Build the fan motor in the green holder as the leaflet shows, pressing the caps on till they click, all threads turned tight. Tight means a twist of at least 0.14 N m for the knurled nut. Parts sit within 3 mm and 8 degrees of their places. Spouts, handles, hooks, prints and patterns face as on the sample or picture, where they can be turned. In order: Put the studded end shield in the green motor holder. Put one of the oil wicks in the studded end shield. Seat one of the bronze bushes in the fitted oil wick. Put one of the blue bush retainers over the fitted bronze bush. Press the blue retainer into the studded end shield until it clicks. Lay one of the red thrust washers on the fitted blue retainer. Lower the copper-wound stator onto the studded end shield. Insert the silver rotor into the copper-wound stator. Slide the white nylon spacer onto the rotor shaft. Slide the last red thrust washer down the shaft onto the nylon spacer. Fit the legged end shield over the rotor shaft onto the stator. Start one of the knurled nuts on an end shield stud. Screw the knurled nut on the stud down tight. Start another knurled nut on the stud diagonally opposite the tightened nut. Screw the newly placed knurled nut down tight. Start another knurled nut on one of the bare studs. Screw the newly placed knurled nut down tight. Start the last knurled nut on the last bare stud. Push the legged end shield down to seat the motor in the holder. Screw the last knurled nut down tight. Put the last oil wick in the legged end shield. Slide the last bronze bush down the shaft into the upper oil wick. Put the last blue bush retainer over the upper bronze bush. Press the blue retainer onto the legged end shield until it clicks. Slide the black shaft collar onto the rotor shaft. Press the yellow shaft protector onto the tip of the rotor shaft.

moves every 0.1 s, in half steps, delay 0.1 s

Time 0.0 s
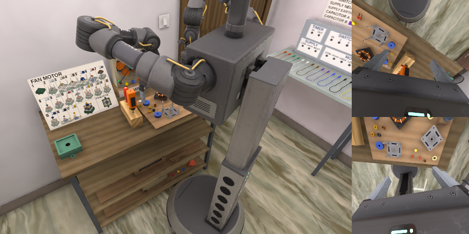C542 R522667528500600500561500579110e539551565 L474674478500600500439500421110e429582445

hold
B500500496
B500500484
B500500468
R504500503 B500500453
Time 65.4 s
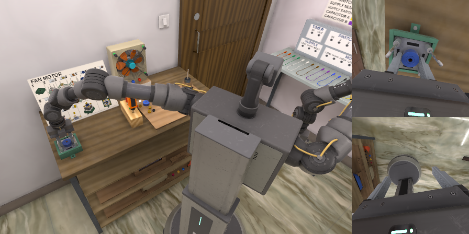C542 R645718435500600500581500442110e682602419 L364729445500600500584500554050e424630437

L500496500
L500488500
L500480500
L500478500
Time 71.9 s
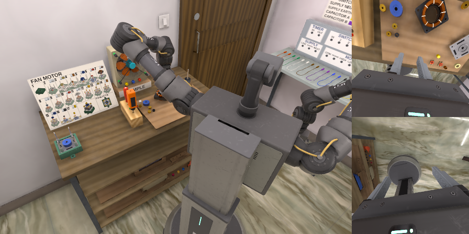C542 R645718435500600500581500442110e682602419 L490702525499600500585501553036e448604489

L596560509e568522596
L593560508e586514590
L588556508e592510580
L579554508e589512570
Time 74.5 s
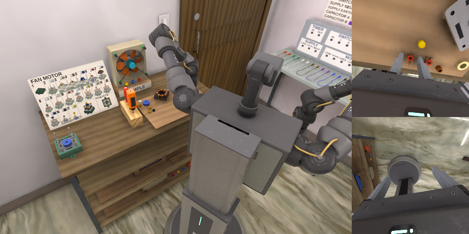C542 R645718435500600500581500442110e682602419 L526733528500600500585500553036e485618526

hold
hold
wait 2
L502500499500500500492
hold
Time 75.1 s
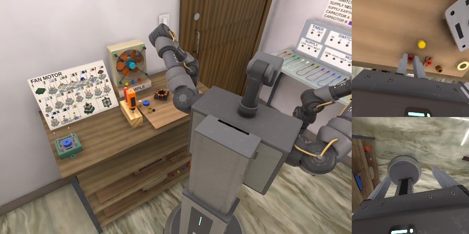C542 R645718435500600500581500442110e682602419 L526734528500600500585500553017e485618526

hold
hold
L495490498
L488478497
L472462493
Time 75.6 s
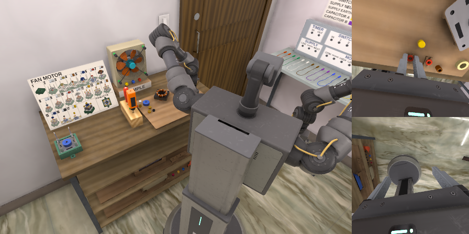C542 R645718435500600500581500442110e682602419 L525732528500600500585500553017e483616525

L453450490
L433438486
L421432483
L415430481
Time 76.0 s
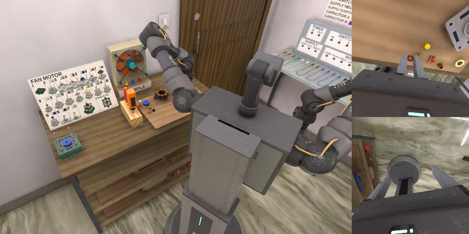C542 R645718435500600500581500442110e682602419 L515721526501600500585499553017e465612513

L414432484
L413436486e427476404
L409438486e444464398
L404438489e458456394
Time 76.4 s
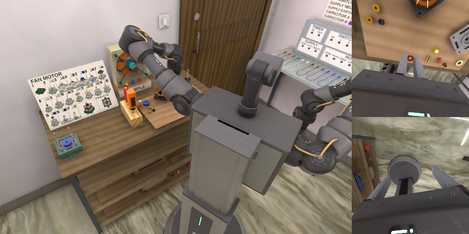C542 R645718435500600500581500442110e682602419 L497708522501600500585499553017e448608492

L401440488
L399442489
L400446491
L398450491
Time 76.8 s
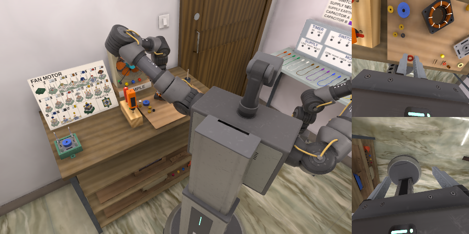C542 R645718435500600500581500442110e682602419 L477696520500600500585500553017e442600471

L396456492
L396462492
L392466492
L393474490
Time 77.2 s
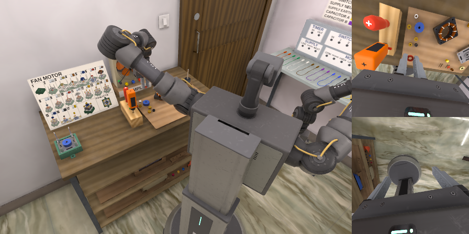C542 R645718435500600500581500442110e682602419 L458688519501600500585500553017e442597461

L391480486
L389488482
L391496477
L393504467
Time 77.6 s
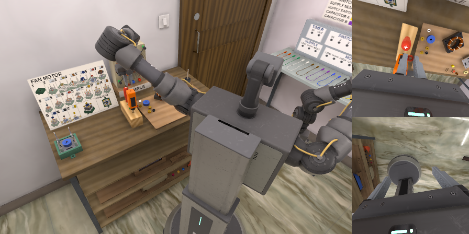C542 R645718435500600500581500442110e682602419 L435683516501600500585499553017e442596455

L396510459
L401514448
L408516438
L415516430
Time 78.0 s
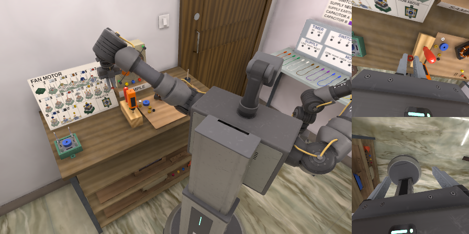C542 R645718435500600500581500442110e682602419 L411685506501600500585499553017e439598451

L420514426
L426514420
L428514415
L431514413
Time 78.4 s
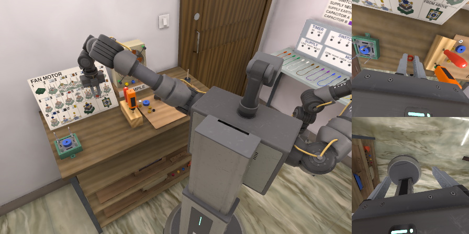C542 R645718435500600500581500442110e682602419 L396688492501600500585499553017e438600446

L432514411
L435518411
L437522411
L439528412
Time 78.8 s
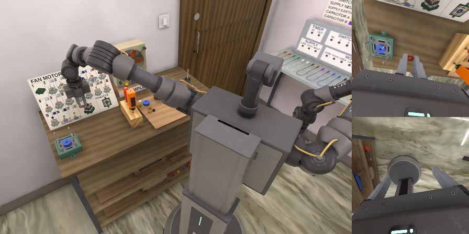C542 R645718435500600500581500442110e682602419 L381692471501600500585499553017e435605440

L442536412
L447548419
L453562425
L463574442
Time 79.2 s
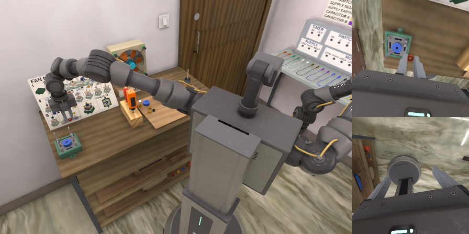C542 R645718435500600500581500442110e682602419 L370699456501600500584499553017e431612437

L472580456
L483576475
L492566488
L498552496
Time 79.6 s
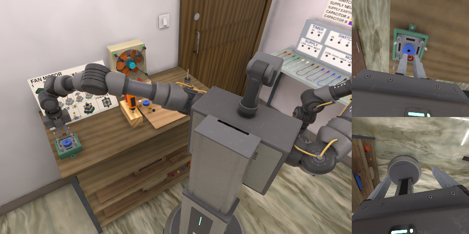C542 R645718435500600500581500442110e682602419 L364715446501600500585499553017e426624435

L498534496
L499518498
L499510498
hold
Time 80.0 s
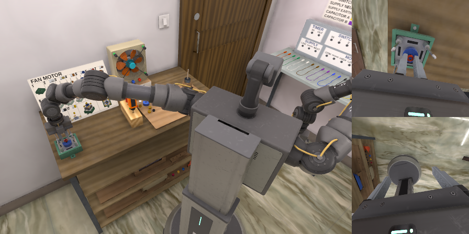C542 R645718435500600500581500442110e682602419 L363723445500600500585500553017e425630435

hold
hold
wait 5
L502502499
L502504499
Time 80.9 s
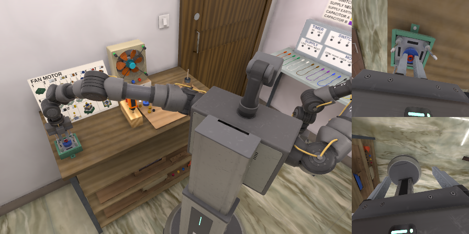C542 R645718435500600500581500442110e682602419 L363724445500600500584500553017e425630435

L500506500
L500506500
L500506500
L500504500
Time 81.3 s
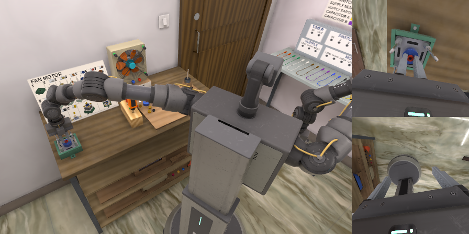C542 R645718435500600500581500442110e682602419 L363725445500600500584500553017e424631434

L500504500
L500504500
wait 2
L500502500
L500500500500500500510
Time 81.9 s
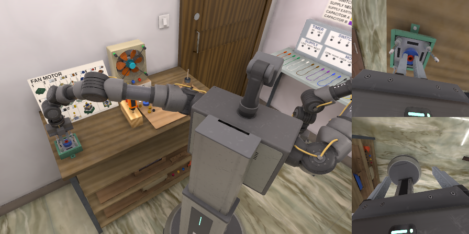C542 R645718435500600500581500442110e682602419 L363725445500600500584500554017e424631435

hold
hold
hold
L502498499
L502488499
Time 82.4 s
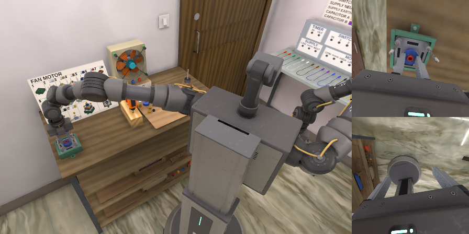C542 R645718435500600500581500442110e682602419 L363725445500600500584500554027e424631434

L500474500
L504454503500496500500
L512440507500494500540e513460494
L524434517500492500540
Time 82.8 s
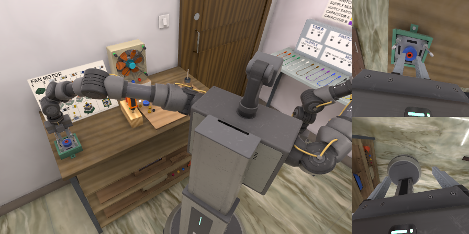C542 R645718435500600500581500442110e682602419 L364717446500600500583500555029e426625434

L534440530500490500540
L546452544500488500540
L557464559500488500540
L562476574500488500534
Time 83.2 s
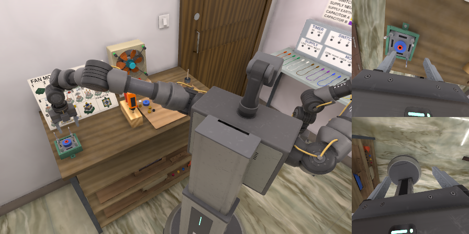C542 R645718435500600500581500442110e682602419 L373707455500600500579500562087e430615432

L566484586499486498500
L563494594501486497500
L559500598502486499500
L553502601502486499500e492506535
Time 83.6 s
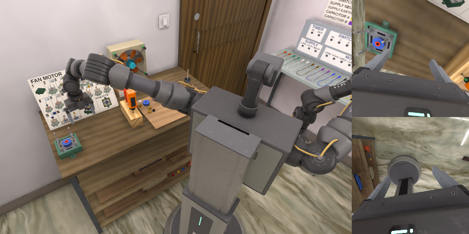C542 R645718435500600500581500442110e682602419 L385704471500600500573500568107e432611434

L549502601502486499500e491510546
L548502604499486498500e491512555
L547502602499486498500
L545500603500486500500
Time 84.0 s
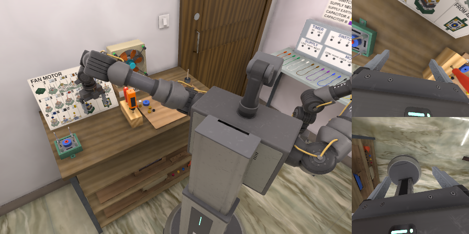C542 R645718435500600500581500442110e682602419 L395705492500600500566500575107e430613443

L547502602502488499500
L551500600502488499500
L552500599500486500500
L559500598500486500500
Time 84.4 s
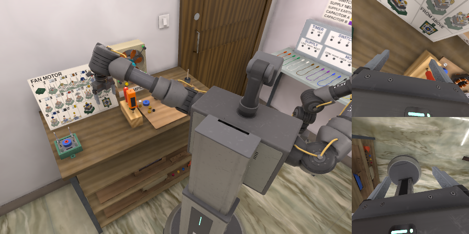C542 R645718435500600500581500442110e682602419 L407705516500600500557500582107e431615462

L563502594500486500500
L569502587500486500500
L575504582502486499500e521508566
L583506575502486499500e522506560
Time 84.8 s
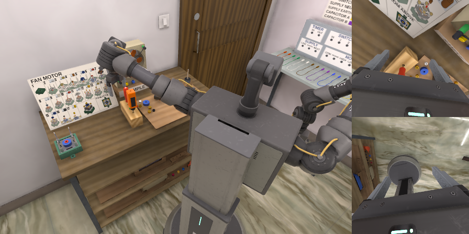C542 R645718435500600500581500442110e682602419 L419705532500600499549501587107e433618473

L590508567500488500500e526502558
L596512560500486500500e524506555
L599514552500486500500e527502551
L603518543502486499500e522514549
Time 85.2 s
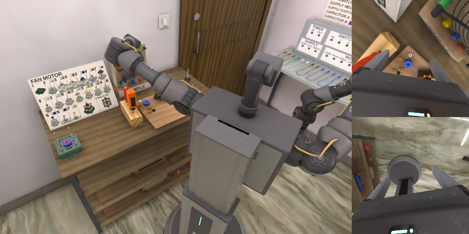C542 R645718435500600500581500442110e682602419 L438707546500600499540501592107e438619486

L604520536502486499500e523512549
L606522531502486499500e528510549
L605524525499486498500
L601524520499488498500e529518546
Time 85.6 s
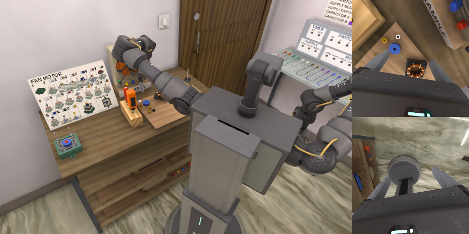C542 R645718435500600500581500442110e682602419 L459712553499600500531500595107e444621496

L592526516500490500500e532508542
L575524508502494499500e528504535
L560520504501496497500
L539516503
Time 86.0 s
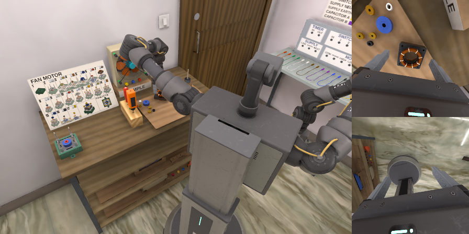C542 R645718435500600500581500442110e682602419 L477717556500600500525500597107e450623506

L523512502
L509506500
hold
hold
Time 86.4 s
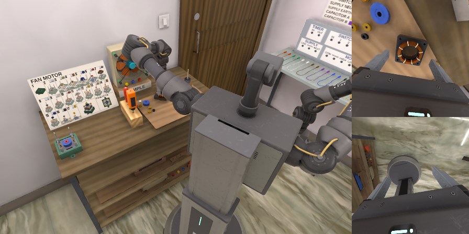C542 R645718435500600500581500442110e682602419 L481719556500600500524500597107e452624508

hold
L500500500
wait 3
L500510500
L500522500501498502500
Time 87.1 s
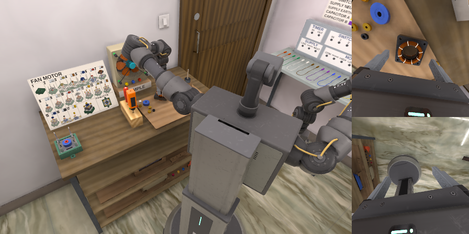C542 R645718435500600500581500442110e682602419 L481720556501600500524500597107e452625508

L500540500
L502548499500498500500
L502544499
L500532500
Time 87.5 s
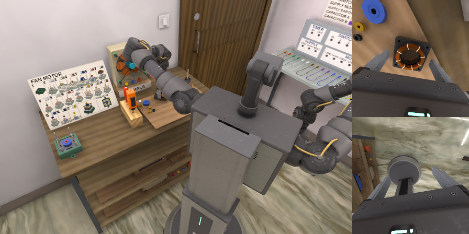C542 R645718435500600500581500442110e682602419 L482728556500600500523500597107e452629510

L500520500
L500514500
hold
hold
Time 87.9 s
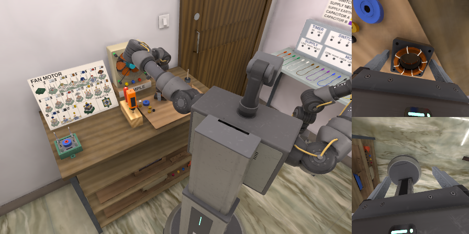C542 R645718435500600500581500442110e682602419 L481732556500600500523500597107e452632511

hold
L501500497500500500472
hold
L500500500
hold
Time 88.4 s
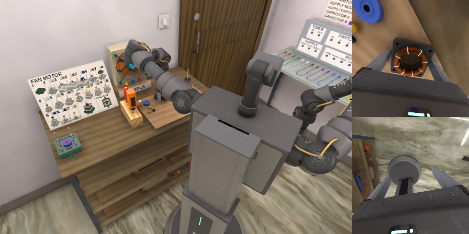C542 R645718435500600500581500442110e682602419 L482732556500600500523500597094e452632511

hold
hold
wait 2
L497488499
L493476499500502500500
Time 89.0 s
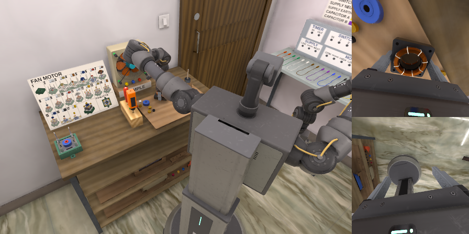C542 R645718435500600500581500442110e682602419 L481732556500600500523500597088e452632511

L481452498500506500500
L467432491500508500500
L452412488500510500500
L441404484501512502500
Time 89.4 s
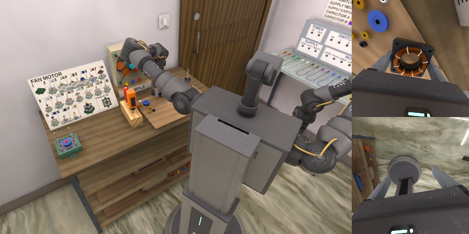C542 R645718435500600500581500442110e682602419 L475720555501600500528500596088e449625505

L433404481501512502500
L429410477500512500500
L425412474500512500500
L423416470500514500500
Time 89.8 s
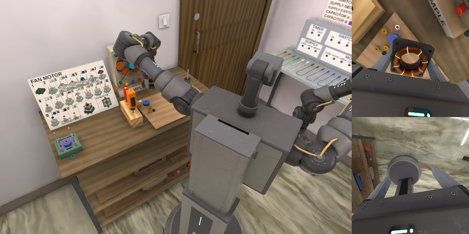C542 R645718435500600500581500442110e682602419 L462704551501600500535500593088e446616496

L421422465501514502500
L418428460501512502500
L418436455501512502500
L418442449500512500500
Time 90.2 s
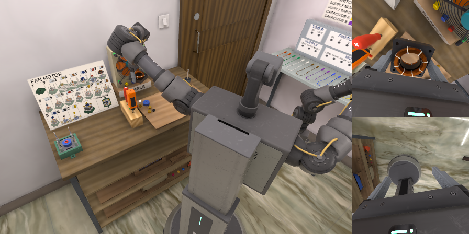C542 R645718435500600500581500442110e682602419 L443687543500600500545500589088e445603481

L417450443498512501500
L416458436499512503500
L417470429501512502500
L419478424500512500500
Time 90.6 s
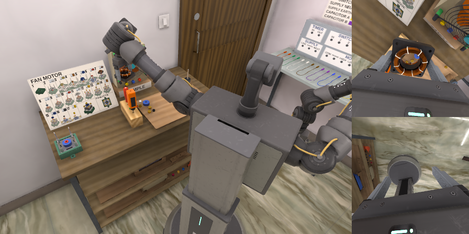C542 R645718435500600500581500442110e682602419 L426680530500600500553500585088e444597470

L419488419500512500500
L422496418501514502500
L427504418499514503500
L430506414498512501500
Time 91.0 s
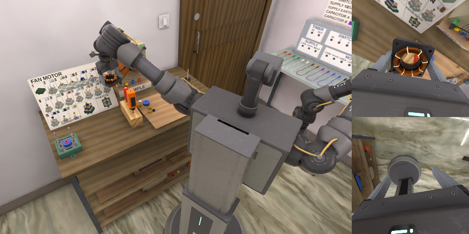C542 R645718435500600500581500442110e682602419 L409680513500600500561500579088e442597459

L432512411498512501500
L434516410501512502500
L437522411501512502500
L439522410500512500500
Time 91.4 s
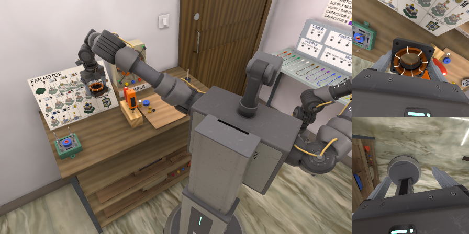C542 R645718435500600500581500442110e682602419 L396683497500600500567500574088e440598452

L441524411498512501500
L440526409498512501500
L443528410501512502500
L444530407501514502500
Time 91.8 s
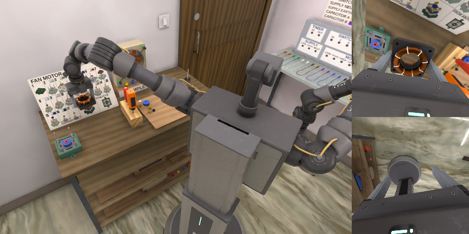C542 R645718435500600500581500442110e682602419 L384690479501600500574500568088e437601444

L446530406498514501500
L448530410498512501500
L449532413500512500500
L452534419501510502500
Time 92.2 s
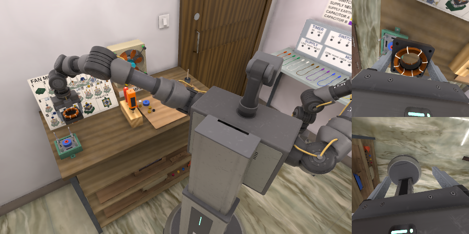C542 R645718435500600500581500442110e682602419 L372697460501600500580499560088e433607439

L460530431499508503500
L469526446
L483520468
L492518484
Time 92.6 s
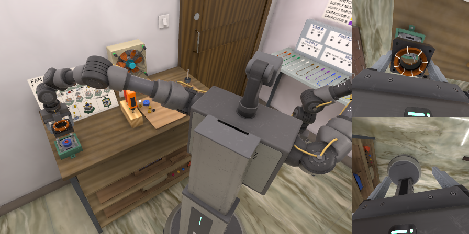C542 R645718435500600500581500442110e682602419 L364705446500600500583500556088e429617436

L497512495500500500500
L499504498
hold
hold
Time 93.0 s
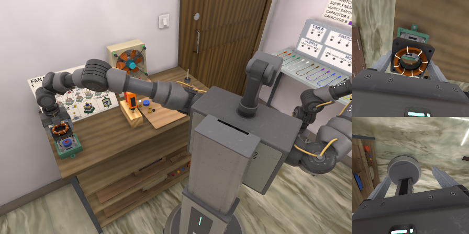C542 R645718435500600500581500442110e682602419 L363708445500600500583500556088e428619436

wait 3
L504494498
L504492498
hold
hold
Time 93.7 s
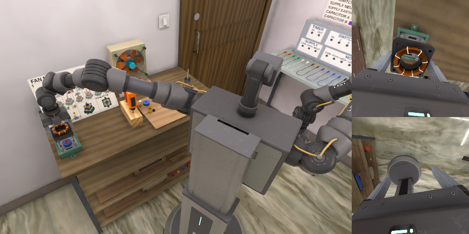C542 R645718435500600500581500442110e682602419 L364707445500600500583500556088e428618436

hold
L502502499
L502510499
L503514501
L502514499
